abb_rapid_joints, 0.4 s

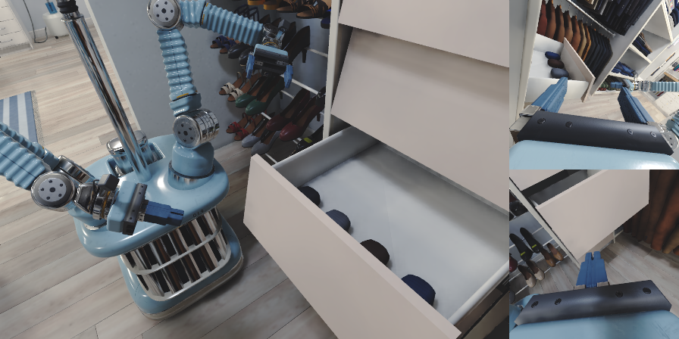R joints -19 1 -2 136 88 24 59, 436 0 104, 47 76 -44, 83 -55 -8, 3. L joints 30 -33 -33 126 56 87 86, 258 371 234, 80 -59 -9, -53 -78 33, 94. Torso joints 187. Camera 889 -47 575, -66 36 -66, 54 84 -9
T_ROB_R: MoveAbsJ [-19.2,0.6,-2.0,136.2,87.8,23.7,59.3], vmax, fine, tool0;
T_ROB_R: g_MoveTo 2.5;
T_ROB_L: MoveAbsJ [30.1,-32.7,-33.2,126.2,56.1,87.4,85.6], vmax, fine, tool0;
T_ROB_L: g_MoveTo 94.0;
Set_torso [187.0];

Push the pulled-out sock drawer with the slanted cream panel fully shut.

T_ROB_R: MoveAbsJ [-48.8,21.0,-22.9,118.0,41.7,18.7,114.2], vmax, fine, tool0;
T_ROB_R: g_MoveTo 0.3;
T_ROB_L: MoveAbsJ [30.0,-32.6,-33.3,126.1,56.1,87.5,85.5], vmax, fine, tool0;
